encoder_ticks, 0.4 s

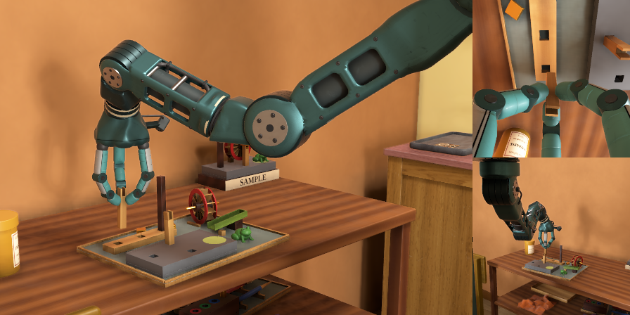R joints -43 48 67 -31 -88 -132, 538 355 106, 1 3 -100, -98 19 0, 9, tips 0 -12 151, 12 7 151, -11 6 151. Torso joints 544. Camera -563 690 412, 87 -44 -21, -45 -89 0
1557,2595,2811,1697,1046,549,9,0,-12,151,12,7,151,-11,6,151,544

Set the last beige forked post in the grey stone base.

1566,2453,3227,1728,868,416,0,0,-1,145,-3,-2,142,3,-2,142,544
